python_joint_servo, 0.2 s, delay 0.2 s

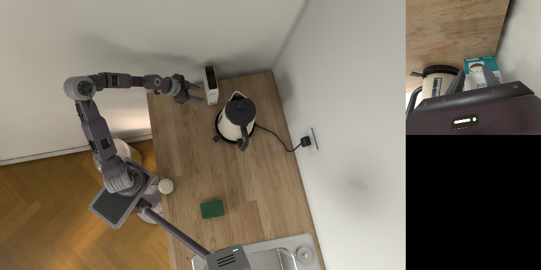R joints -54 49 -50 115 1 10 60, 578 -16 81, 46 -44 -77, 64 77 -5, 48. Camera 243 -287 1127, 18 14 -97, 57 -82 -1
arm.servo_j([-0.944, 0.862, -0.871, 1.999, 0.022, 0.174, 1.047])
arm.gripper.move(0.048)

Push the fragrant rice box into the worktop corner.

arm.servo_j([-1.020, 1.094, -0.911, 1.943, 0.166, 0.103, 1.218])
